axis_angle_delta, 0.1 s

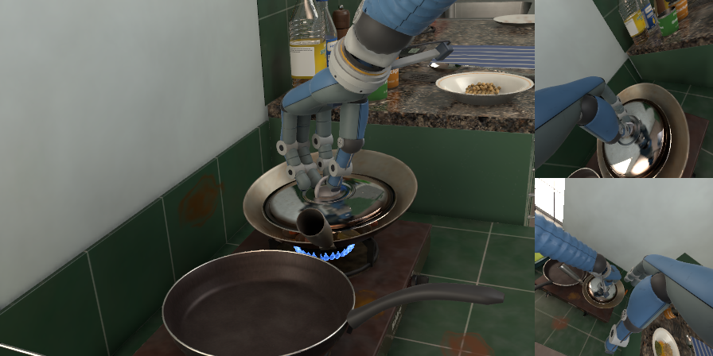R 589 -285 471, 0 0 -100, 100 0 0, 154, tips 26 -17 196, 37 167 199, 7 168 200, -22 168 194. L 825 -243 149, 6 1 -100, -84 53 -5, 0, tips 27 -62 197, 37 -86 199, 7 -87 199, -22 -83 194. Camera 492 677 551, 41 -83 -38, -91 -41 -7

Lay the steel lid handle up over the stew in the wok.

right position: 0.0 0.0 0.0; rotation: -0.79 -0.62 0.02 0.1
left position: 0.1 0.0 -0.8; rotation: 0.81 -0.59 0.00 0.7; thumb: 0.1 -2.3 -0.9; index: -0.1 1.5 -0.6; middle: 0.1 0.8 -0.4; ring: 0.0 -0.1 0.0
